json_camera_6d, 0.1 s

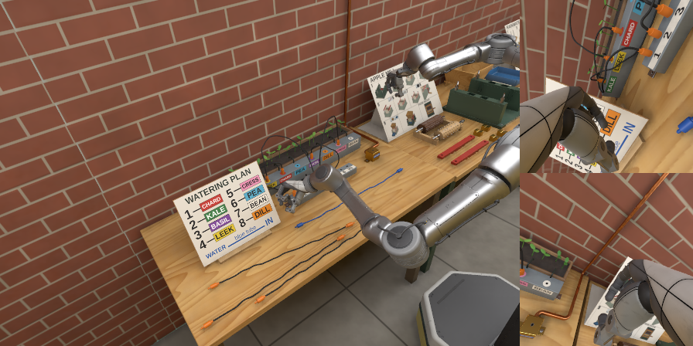R 604 -355 1485, 15 76 63, -32 -57 76, 12, tips 16 31 122, 18 71 124, 7 47 80, -11 43 71. L 91 134 1271, -46 85 27, 55 51 -66, 12, tips 16 -31 122, 18 -70 124, 7 -47 80, -11 -44 71. Base. Camera 1003, -12 -79 -60
{"right": {"position": [0.604, -0.355, 1.485], "rotation": [-0.936, 0.316, -0.157, -0.319, -0.566, 0.760], "gripper": 0.012, "thumb": [0.016, 0.031, 0.122], "index": [0.018, 0.071, 0.124], "middle": [0.007, 0.047, 0.080], "ring": [-0.011, 0.043, 0.071]}, "left": {"position": [0.091, 0.134, 1.271], "rotation": [0.696, 0.153, 0.701, 0.554, 0.507, -0.660], "gripper": 0.012, "thumb": [0.016, -0.031, 0.122], "index": [0.018, -0.070, 0.124], "middle": [0.007, -0.047, 0.080], "ring": [-0.011, -0.044, 0.071]}, "base": [0.000, 0.000, 0.000]}

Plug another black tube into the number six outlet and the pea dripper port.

{"right": {"position": [0.608, -0.364, 1.482], "rotation": [-0.929, 0.344, -0.134, -0.320, -0.568, 0.758], "gripper": 0.012, "thumb": [0.016, 0.030, 0.122], "index": [0.018, 0.071, 0.124], "middle": [0.007, 0.047, 0.080], "ring": [-0.011, 0.043, 0.071]}, "left": {"position": [0.092, 0.153, 1.287], "rotation": [0.725, 0.225, 0.651, 0.488, 0.498, -0.717], "gripper": 0.012, "thumb": [0.016, -0.031, 0.122], "index": [0.018, -0.070, 0.124], "middle": [0.007, -0.048, 0.080], "ring": [-0.011, -0.044, 0.071]}, "base": [0.000, 0.000, 0.000]}
